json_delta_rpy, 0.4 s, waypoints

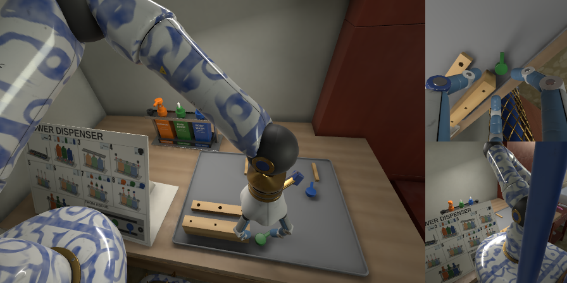R 284 -350 81, 0 0 -100, -98 -20 0, 52, tips 0 -34 147, 29 17 146, -29 17 146. Base. Camera 77 -324 538, 71 21 -68, 20 -98 -9

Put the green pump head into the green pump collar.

{"arm": {"position": {"x": -7.1, "y": -7.7, "z": -21.6}, "rotation": {"roll": -0.5, "pitch": 0.1, "yaw": -2.0}, "thumb": {"thumb_x": 0.0, "thumb_y": 0.6, "thumb_z": 0.0}, "index": {"index_x": -0.7, "index_y": -0.2, "index_z": -0.1}, "middle": {"middle_x": 0.6, "middle_y": 0.3, "middle_z": -0.1}}, "base": {"forward": 0.0, "left": 0.1, "turn_left": 0.0}}
